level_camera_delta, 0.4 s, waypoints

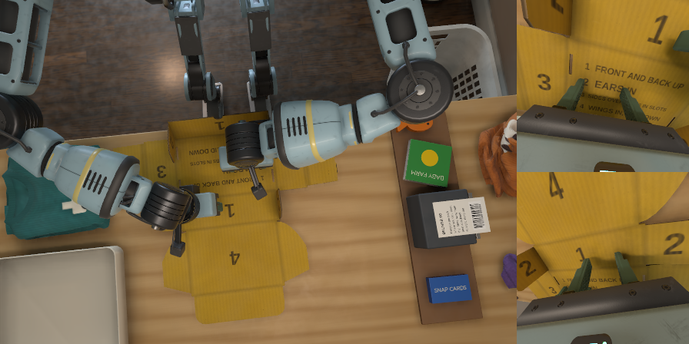R -113 917 53, 25 97 3, -96 26 -10, 43. L -23 927 156, 1 100 -2, -99 0 -11, 65. Base. Camera 942, 0 99 15, 100 0 0

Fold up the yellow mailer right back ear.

R449492494499500513524 L501512500500500499501 B500500500
